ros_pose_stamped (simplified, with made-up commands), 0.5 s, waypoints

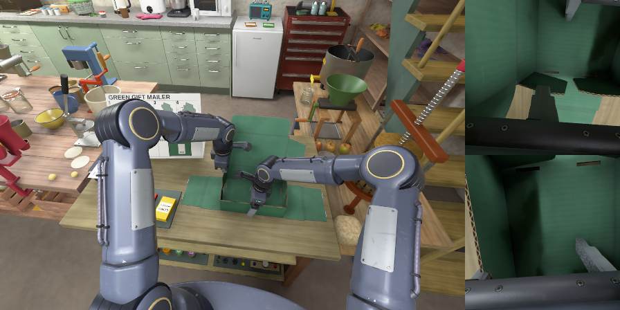R 487 28 15, 1 21 -98, 100 6 2, 98. L 564 153 95, 9 1 -100, -99 -6 -9, 0. Base. Head 11 47. Camera 50 16 740, 67 14 -73, 20 -98 0
right_pose: {position: {x: 0.4873, y: 0.0275, z: 0.0151}, orientation: {x: -0.679, y: -0.726, z: -0.081, w: 0.069}}
right_gripper: {position: 0.0984}
left_pose: {position: {x: 0.5637, y: 0.1527, z: 0.0951}, orientation: {x: -0.727, y: 0.686, z: -0.029, w: 0.032}}
left_gripper: {position: 0.0000}
base: {forward: 0.0000, left: 0.0000, turn_left: 0.000}
head: {pan: 0.200, tilt: 0.812}

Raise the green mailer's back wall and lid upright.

right_pose: {position: {x: 0.4857, y: 0.0272, z: 0.0067}, orientation: {x: -0.681, y: -0.725, z: -0.071, w: 0.079}}
right_gripper: {position: 0.0966}
left_pose: {position: {x: 0.5174, y: 0.1510, z: 0.0829}, orientation: {x: -0.727, y: 0.686, z: 0.027, w: -0.029}}
left_gripper: {position: 0.0604}
base: {forward: 0.0001, left: 0.0001, turn_left: 0.000}
